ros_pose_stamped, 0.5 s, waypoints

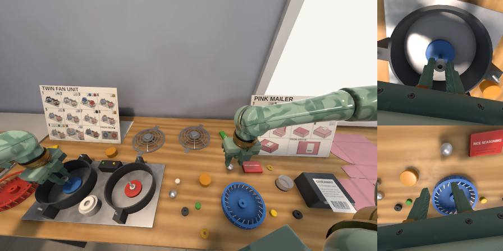R 349 -283 941, 0 1 -100, -24 -97 -1, 41. L 540 348 880, 0 0 -100, 92 -39 0, 21. Base. Camera 143 -28 1385, 70 -25 -67, -34 -94 0
right_pose: {position: {x: 0.3494, y: -0.2827, z: 0.9409}, orientation: {x: -0.993, y: 0.120, z: -0.001, w: 0.005}}
right_gripper: {position: 0.0405}
left_pose: {position: {x: 0.5401, y: 0.3484, z: 0.8802}, orientation: {x: 0.833, y: 0.553, z: 0.000, w: 0.002}}
left_gripper: {position: 0.0207}
base: {forward: 0.0000, left: 0.0000, turn_left: 0.000}

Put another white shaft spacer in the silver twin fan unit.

right_pose: {position: {x: 0.3494, y: -0.2829, z: 0.9408}, orientation: {x: -0.993, y: 0.120, z: -0.001, w: 0.005}}
left_pose: {position: {x: 0.5404, y: 0.3480, z: 0.8400}, orientation: {x: 0.833, y: 0.553, z: -0.001, w: 0.002}}
left_gripper: {position: 0.0000}
base: {forward: -0.0002, left: -0.0001, turn_left: 0.000}
